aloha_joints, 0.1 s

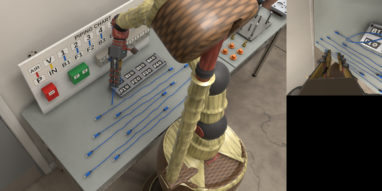R joints -7 15 36 83 27 76 -43, 484 180 204, -48 39 -79, 43 -68 -60, 23. Torso joints 266. Base. Camera -272 497 1287, 48 -30 -83, -50 -87 2
[-0.119, 0.257, 0.632, 1.447, 0.477, 1.325, -0.752, 0.17, 0.266, 0.000, 0.000, 0.000]

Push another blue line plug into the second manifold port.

[-0.272, 0.189, 0.646, 1.468, 0.362, 1.202, -0.884, 0.17, 0.266, 0.000, 0.000, 0.000]
